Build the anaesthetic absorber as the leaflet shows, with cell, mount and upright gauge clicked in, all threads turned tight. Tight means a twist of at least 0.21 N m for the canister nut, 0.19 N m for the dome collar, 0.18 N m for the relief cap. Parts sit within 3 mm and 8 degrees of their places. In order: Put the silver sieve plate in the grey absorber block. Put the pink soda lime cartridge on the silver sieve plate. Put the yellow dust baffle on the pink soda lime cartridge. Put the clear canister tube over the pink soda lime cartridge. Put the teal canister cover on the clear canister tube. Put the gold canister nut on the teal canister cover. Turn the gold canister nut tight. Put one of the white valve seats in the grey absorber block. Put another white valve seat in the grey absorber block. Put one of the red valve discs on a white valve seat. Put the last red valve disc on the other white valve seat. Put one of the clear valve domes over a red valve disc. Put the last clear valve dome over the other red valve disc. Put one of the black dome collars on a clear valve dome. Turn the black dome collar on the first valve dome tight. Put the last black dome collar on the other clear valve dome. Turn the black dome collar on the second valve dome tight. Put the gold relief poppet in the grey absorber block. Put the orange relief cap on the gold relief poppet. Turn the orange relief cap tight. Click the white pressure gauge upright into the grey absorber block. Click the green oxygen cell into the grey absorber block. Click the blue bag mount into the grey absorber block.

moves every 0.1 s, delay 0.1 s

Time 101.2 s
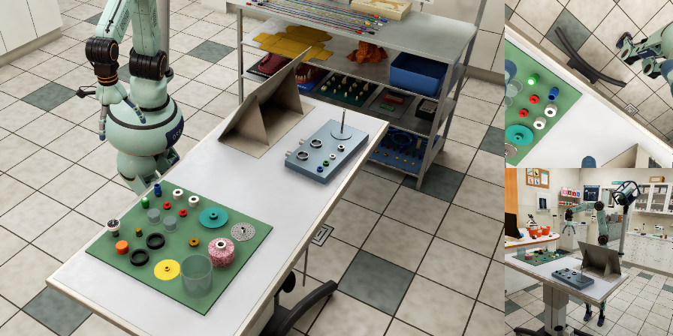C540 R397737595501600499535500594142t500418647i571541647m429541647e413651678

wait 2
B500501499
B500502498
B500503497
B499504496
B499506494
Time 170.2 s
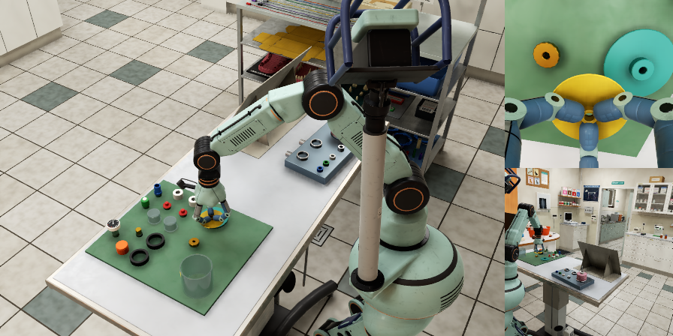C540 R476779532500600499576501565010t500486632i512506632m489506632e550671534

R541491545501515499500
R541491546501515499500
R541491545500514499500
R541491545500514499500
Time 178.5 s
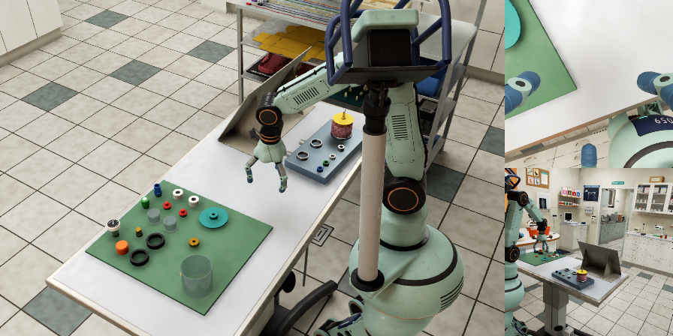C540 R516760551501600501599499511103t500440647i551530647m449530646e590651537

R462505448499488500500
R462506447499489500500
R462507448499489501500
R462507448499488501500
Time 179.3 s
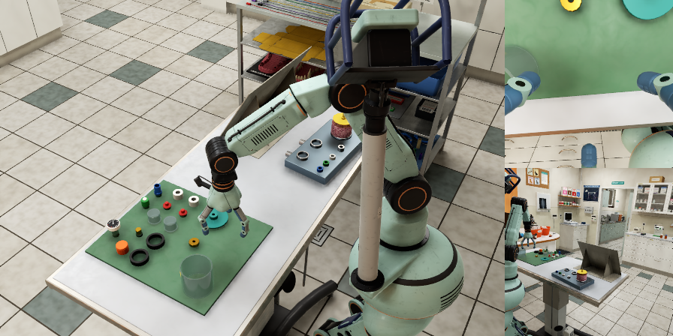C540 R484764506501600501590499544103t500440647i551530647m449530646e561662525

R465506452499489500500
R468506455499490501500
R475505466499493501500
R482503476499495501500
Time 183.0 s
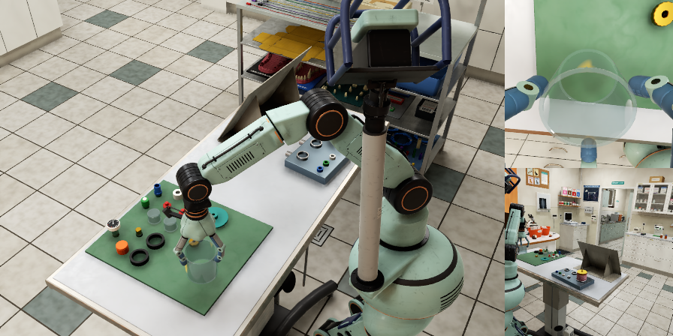C540 R471766488500600500581500559085t500448647i544525647m457525647e547674514

R535486549500513499500
R537489551500515499500
R537490552501515499500
R537490552501513499500
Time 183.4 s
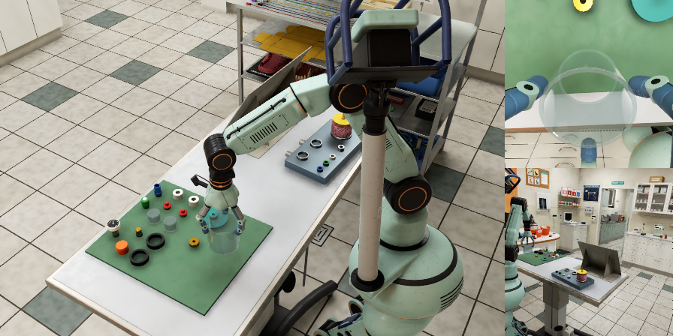C540 R486761509500600499591501542085t500448647i544525647m457525647e562662525

R536490551501512499500
R536490551500511499500
R537490552500511499500
R537491553501512499500
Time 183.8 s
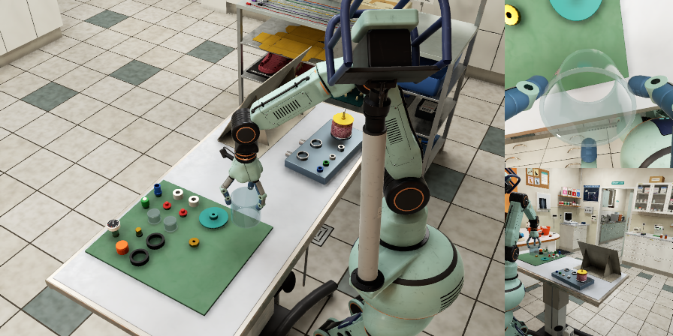C540 R502756532500600499597501525085t500448647i544525647m457525647e578655533

R537491553501512499500
R537490552501512499500
R536490551501511500500
R535490552501511500500
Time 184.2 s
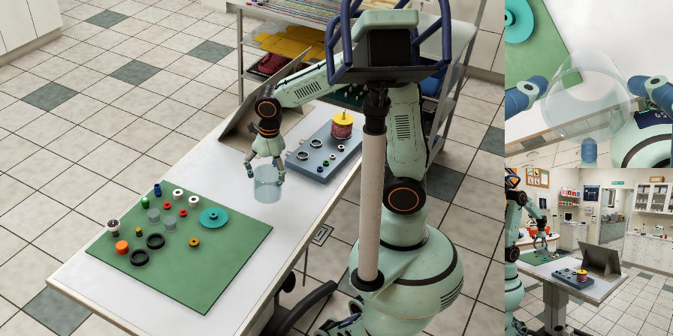C540 R518752554500600499600500508085t500448647i544524647m457525647e592651536

R536490553501512499500
R536490552501512499500i485494498m515490498
R536490552501511499500
R536490553501511499500
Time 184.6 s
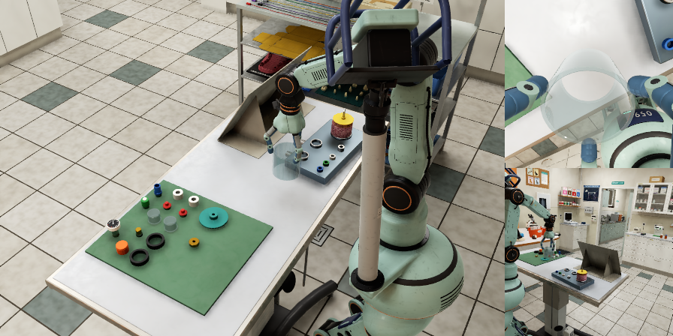C540 R534748577499600499600501491085t500448647i543525647m457525647e601649535

R536490552501512499500
R536490553501512499500
R536491553501511499500
R537491553501511499500
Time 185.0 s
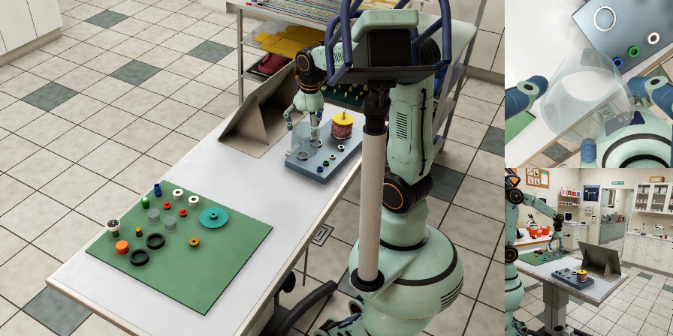C540 R549744599499600499596501474085t500448647i543525647m456525647e601649536

R536490553501512499500
R536490553501512499500
R536491553500511499500
R536491553500512499500
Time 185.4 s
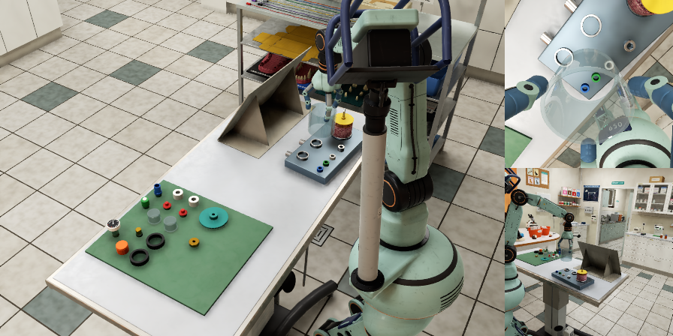C540 R565740621499600500591501458085t500448647i543525647m456525647e598651543

R535491551501514499500
R533492548501516499500
R530495545501512499500
R527499541501507499500
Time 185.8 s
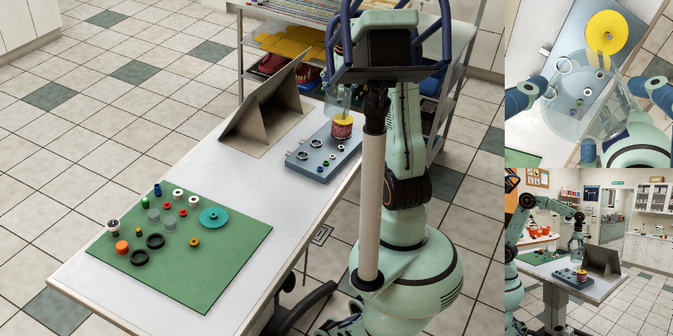C540 R580736642499600499580500440085t500448647i543525647m456525647e597655557

R520506529
R512511517
R505508507
R501502502
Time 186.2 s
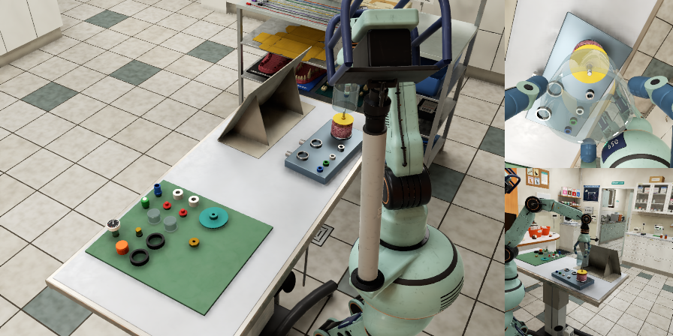C540 R587739653500600500578500437085t500448647i543525647m456525647e598660568

hold
hold
R501505500
R501511500
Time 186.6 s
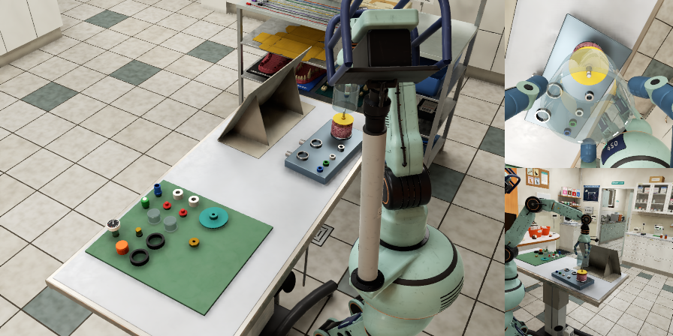C540 R587739653500600500578500437085t500448647i543525647m456525647e598660568

R501518500
R501525500
R500530500
R500531500
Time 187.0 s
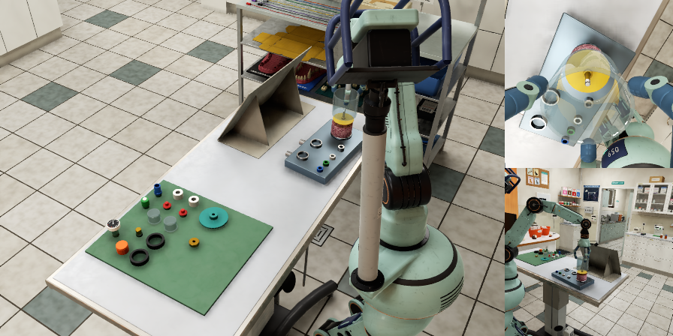C540 R588749653500600500578500437085t500448647i543525647m456525647e598661570

R500532500
R500532500
R500529500
R500523499
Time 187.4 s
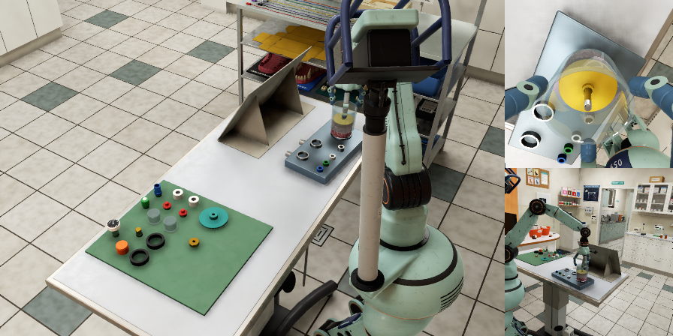C540 R588763654500600500578500437085t500448647i543525647m456525647e598663574

R500512499
hold
R500500500
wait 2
R500501500
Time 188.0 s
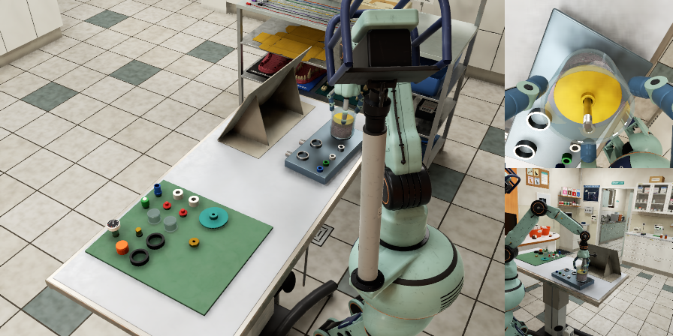C540 R588767653500600500578500437085t500448647i543525647m456525647e597665576

R500503500
R500504500
R500504500
R500504500
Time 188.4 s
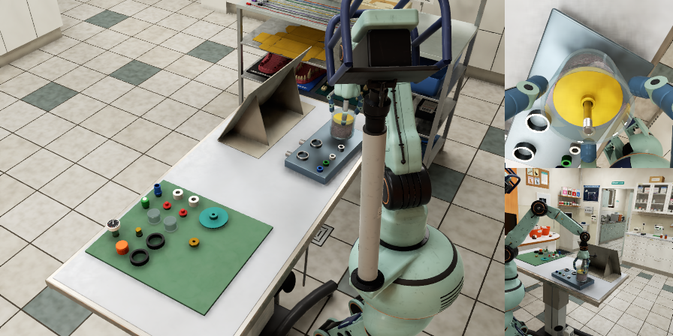C540 R588769653500600500578500437085t500448647i543525647m456525647e597665577

R500504500
hold
R500500500
hold
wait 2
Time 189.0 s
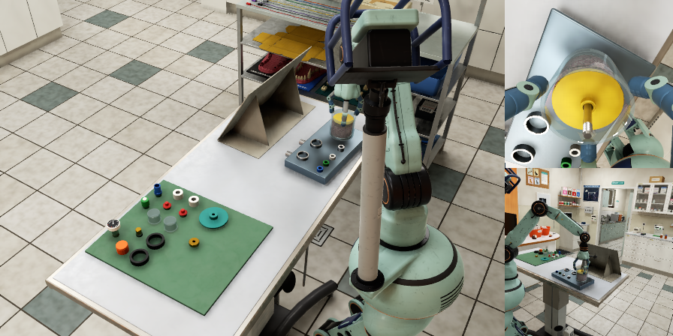C540 R588770654500600500578500437085t500449647i543525647m456525647e597666577

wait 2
Rm516492498
Rt499507500i489495499m512493499
Rt500497503i500502503m501500503
Rt500483503i511507503m489506503
Rt500473500i524514500m476514500
Rt500476497m479512498
Ri515508497m485509497
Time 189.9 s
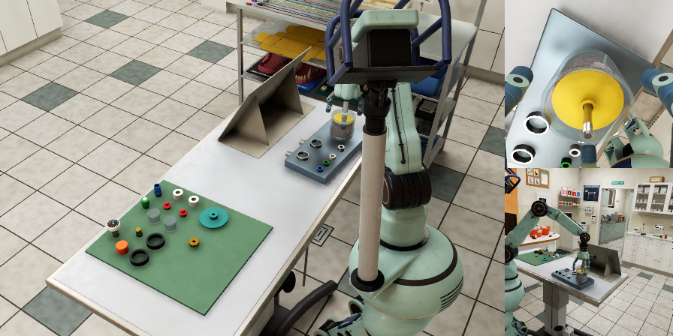C540 R588770654500600500578500437124t500427649i559535649m440534649e597666577

Rt500497499i508504498m492505498
Rt500499500
Rt500499500
R500499500t500501500i497498500m503498500
